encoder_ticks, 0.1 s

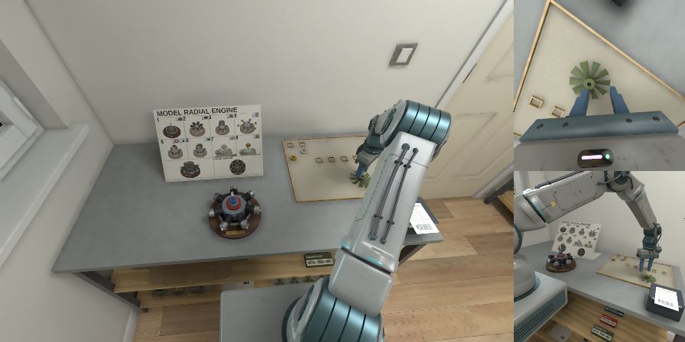R joints 36 57 7 73 -9 51 116, 589 -339 68, -3 -2 -100, -61 79 0, 39. Torso joints 517. Base. Head -5 48. Camera 2 142 767, 67 -6 -74, -9 -100 0
2456,2691,2125,2883,1941,2631,3370,39,517,0,0,2048,1992,2593

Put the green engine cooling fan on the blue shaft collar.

2473,2721,2127,2838,1954,2637,3358,39,516,0,0,2048,1992,2594
